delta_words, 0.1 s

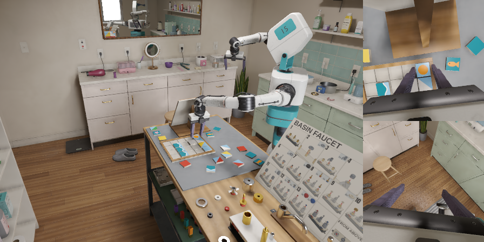R 435 513 1971, 19 87 46, 93 0 -38, 128. L 105 809 1417, -7 98 16, 92 0 39, 55. Base. Camera 850, 0 45 89, 100 -1 0

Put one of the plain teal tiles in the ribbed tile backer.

R right 0 L right 17 up 17 away 2 ccw 3 open 9 B500500500
